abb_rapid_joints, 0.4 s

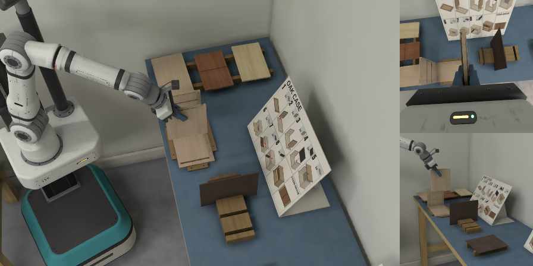R joints -45 9 100 21 40 -37, 427 447 323, 20 54 -82, 94 -35 0, 12. Torso joints 449. Base. Camera 1389 -20 1680, -52 28 -81, 53 85 -4
MoveAbsJ [-45.4,8.6,100.2,21.3,40.5,-36.9], vmax, fine, tool0;
g_MoveTo 11.9;
Set_torso [449.3];
Set_base [0.0,0.0,0.0];

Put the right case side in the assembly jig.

MoveAbsJ [-45.3,8.7,100.2,21.4,40.5,-37.1], vmax, fine, tool0;
g_MoveTo 0.0;
Set_base [-19.2,0.0,0.0];
